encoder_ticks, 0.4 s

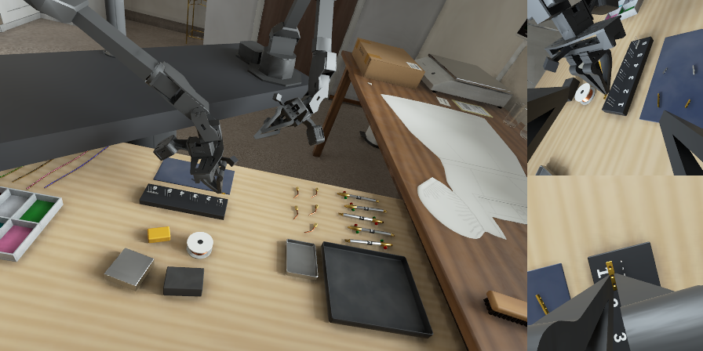R joints 52 46 79 -7 38 -169, 420 -35 61, 24 19 -95, 71 -71 4, 3. L joints 27 30 118 99 55 -19, 379 119 153, 0 -91 -41, -58 34 -74, 66. Camera 820 -384 558, -49 61 -63, 65 73 21
2639,2572,2942,1970,2485,128,3,2360,2385,3392,3179,2674,1830,66

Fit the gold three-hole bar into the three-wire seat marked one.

2630,2589,2933,1969,2476,120,0,2360,2385,3393,3179,2674,1830,66
